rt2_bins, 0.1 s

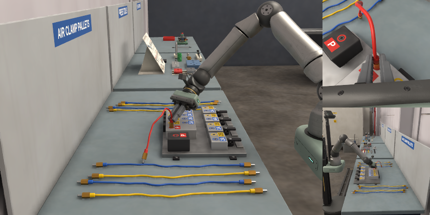R 590 -135 93, 53 61 -59, 77 -64 2, 11. Base. Camera 587 1189 552, 3 -95 -30, -100 -3 -2

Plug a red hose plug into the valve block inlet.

0 128 128 131 128 128 128 254 128 128 128
